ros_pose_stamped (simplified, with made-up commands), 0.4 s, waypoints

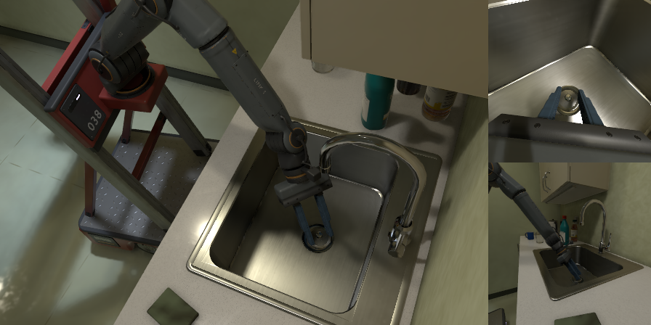R 720 -334 697, 37 -48 -79, -79 -61 1, 42. Camera 791 -807 1743, -25 51 -82, 96 25 -13
pose: {position: {x: 0.7200, y: -0.3340, z: 0.6974}, orientation: {x: 0.851, y: -0.415, z: 0.287, w: 0.144}}
gripper: {position: 0.0419}

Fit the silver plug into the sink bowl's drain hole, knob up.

pose: {position: {x: 0.7126, y: -0.3255, z: 0.7624}, orientation: {x: 0.853, y: -0.412, z: 0.289, w: 0.140}}
